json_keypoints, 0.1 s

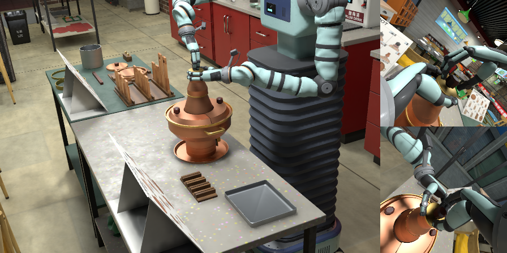R 431 -1 1125, 0 -2 -100, 20 98 -2, 34, tips 12 16 104, 18 62 105, 4 62 105. L 430 0 1103, 25 -97 -4, -96 -25 9, 52, tips 13 -7 105, 18 -71 105, 4 -72 106. Base. Camera 1073 1561 1687, -32 -84 -44, -92 39 -7
{"right": {"points": [431.7, 0.6, 1245.3, 425.8, -27.5, 1125.7, 436.8, 24.8, 1124.8], "thumb": [12.3, 16.3, 104.1], "index": [17.9, 62.4, 105.2], "middle": [3.9, 62.3, 104.9]}, "left": {"points": [399.5, 116.5, 1108.0, 395.3, -8.7, 1106.7, 464.3, 9.6, 1100.3], "thumb": [12.9, -7.2, 104.8], "index": [18.3, -71.3, 105.4], "middle": [3.8, -71.7, 105.8]}, "base": [0.0, 0.0, 0.000]}

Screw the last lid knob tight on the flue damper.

{"right": {"points": [431.7, 0.8, 1246.0, 436.6, -26.5, 1126.2, 425.7, 26.2, 1125.8], "thumb": [12.2, 16.7, 104.1], "index": [17.9, 62.5, 105.1], "middle": [3.4, 61.9, 105.0]}, "left": {"points": [399.4, 116.3, 1108.0, 402.2, -6.9, 1106.1, 457.1, 7.5, 1101.1], "thumb": [14.1, -27.4, 102.7], "index": [17.9, -56.3, 103.4], "middle": [4.3, -64.8, 105.0]}}
